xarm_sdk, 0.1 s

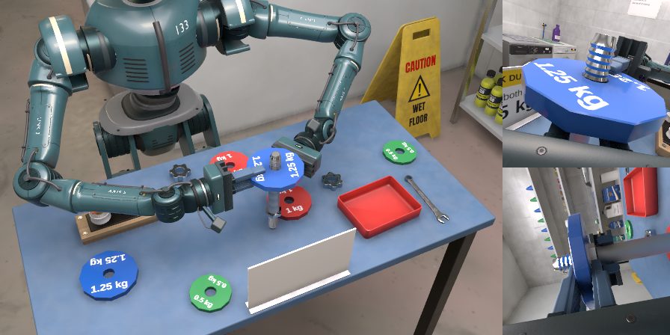R 479 97 198, -1 100 1, 1 1 -100, 14. L 482 132 167, 50 -87 -1, -87 -50 0, 27. Base. Camera 1267 -283 1056, -66 30 -69, 42 91 0
right.set_servo_cartesian([478.8, 97.5, 197.5, -89.6, -0.5, 0.5])
right.set_gripper_position(112)
left.set_servo_cartesian([482.0, 132.0, 166.7, 164.8, -89.3, -44.7])
left.set_gripper_position(206)
base.move(0.0, 0.0, 0.0)

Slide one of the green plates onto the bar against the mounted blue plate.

right.set_servo_cartesian([477.5, 97.8, 196.7, -90.1, -0.8, 0.5])
right.set_gripper_position(228)
left.set_servo_cartesian([482.1, 131.4, 166.8, 144.3, -88.9, -24.2])
left.set_gripper_position(62)
